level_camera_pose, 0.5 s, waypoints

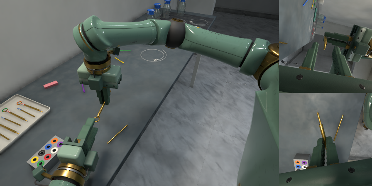R -110 381 406, 0 100 1, 98 0 -20, 6. L -132 391 306, 15 0 99, -1 -100 0, 30. Camera 517, 0 66 75, 100 0 0
R473595351500600501598500480006 L467598327515500599499400500030

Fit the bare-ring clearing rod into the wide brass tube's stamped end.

R481598371500598481600500499000 L464598311515500599499400500031
